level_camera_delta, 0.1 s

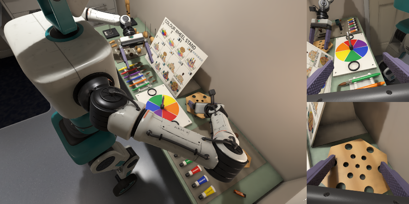R 287 757 532, 3 71 71, 100 0 -4, 117. L -60 622 699, 34 47 -81, -92 0 -39, 128. Base. Camera 787, 2 82 58, 100 -2 0

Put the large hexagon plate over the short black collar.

R500500501500500500483 L500500500 B500500500
